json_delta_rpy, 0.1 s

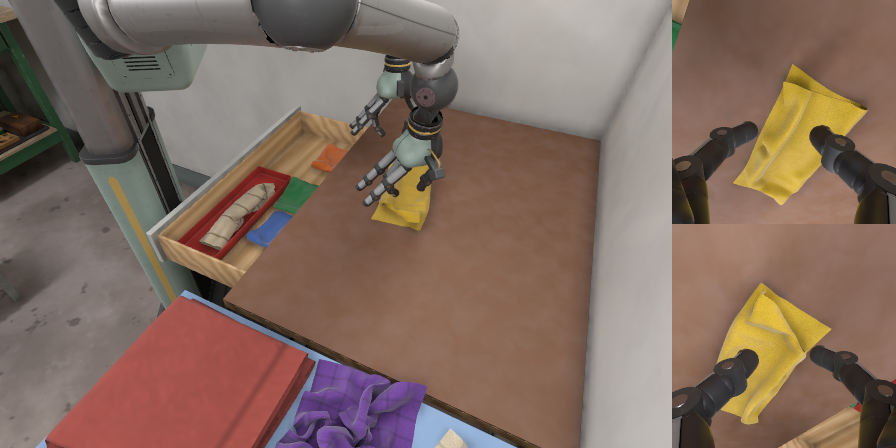R 537 -238 903, -4 12 -99, -97 -24 1, 40, tips 0 -30 145, 23 102 129, 0 28 146, -23 100 131. L 549 -2 897, 1 -15 -99, 100 1 0, 41, tips 0 30 145, 23 -101 131, 0 -28 147, -23 -102 129. Base. Camera 348 -870 1429, 4 71 -70, 100 -7 -2

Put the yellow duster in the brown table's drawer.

{"right": {"position": {"x": 6.0, "y": 2.2, "z": -0.1}, "rotation": {"roll": 0.3, "pitch": -0.1, "yaw": 2.2}, "grip": 0.34}, "left": {"position": {"x": -1.7, "y": -3.1, "z": -0.1}, "rotation": {"roll": 0.1, "pitch": 0.1, "yaw": 2.7}, "grip": 0.35}}
